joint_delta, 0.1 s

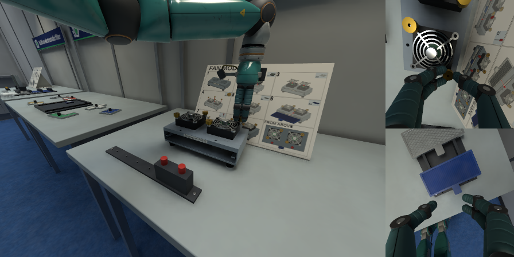R joints 64 101 -45 137 -93 80 -11, 367 -337 194, 25 -9 -96, -36 -93 -1, 47, tips 0 -33 145, 12 31 146, -12 31 146. L joints 88 37 -61 67 -100 94 54, 581 120 120, 0 0 -100, 99 13 0, 9, tips 0 13 145, 12 -14 147, -12 -13 146. Torso joints 468. Base. Head 32 25. Camera 185 49 250, 77 48 -42, 53 -85 0

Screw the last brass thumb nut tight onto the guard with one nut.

R501499500499500501500501t500500500i500500500m500500500 L507502485499511490224491t500490496i500509497m500507498 B500500500 E500500
